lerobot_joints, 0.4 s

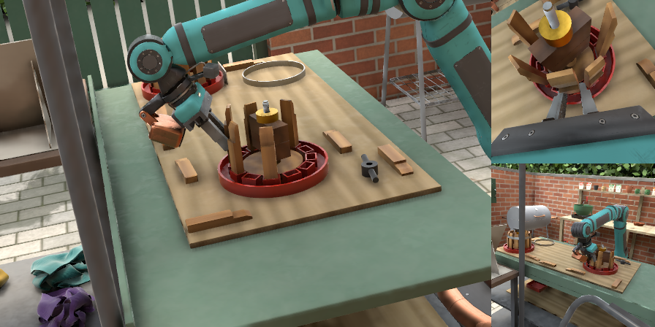R joints -14 22 78 8 113 14, 728 190 91, -56 -1 -83, -1 100 0, 25. Base. Camera 521 1639 711, 11 -90 -42, -99 -6 -12
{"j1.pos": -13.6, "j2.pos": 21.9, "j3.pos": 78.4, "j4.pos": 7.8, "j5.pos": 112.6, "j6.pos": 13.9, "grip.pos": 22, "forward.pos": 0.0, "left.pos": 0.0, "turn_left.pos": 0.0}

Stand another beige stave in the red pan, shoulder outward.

{"j1.pos": -13.5, "j2.pos": 21.9, "j3.pos": 79.1, "j4.pos": 7.7, "j5.pos": 111.9, "j6.pos": 13.7, "grip.pos": 0, "forward.pos": 0.0, "left.pos": -0.1, "turn_left.pos": 0.0}
